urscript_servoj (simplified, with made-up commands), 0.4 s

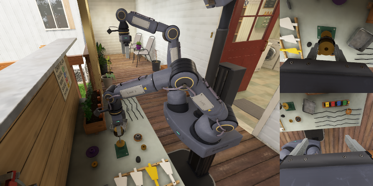R joints -56 15 -72 60 -6 110 -17, 391 -335 484, 0 0 -100, 0 -100 0, 110. L joints -25 49 0 73 -20 68 33, 534 14 171, 0 0 -100, -1 -100 0, 45. Torso joints 569. Base. Camera 568 536 690, -26 -83 -50, -95 31 -3
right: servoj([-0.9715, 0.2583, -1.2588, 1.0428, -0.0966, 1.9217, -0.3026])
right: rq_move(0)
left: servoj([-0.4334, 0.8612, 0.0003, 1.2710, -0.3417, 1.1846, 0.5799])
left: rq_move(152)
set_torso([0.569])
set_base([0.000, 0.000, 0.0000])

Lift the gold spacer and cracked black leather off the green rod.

right: servoj([-0.9761, 0.2541, -1.2564, 1.0558, -0.0867, 1.9151, -0.2922])
right: rq_move(93)
left: servoj([-0.4280, 0.8456, 0.0068, 1.2796, -0.3331, 1.1820, 0.5736])
left: rq_move(175)
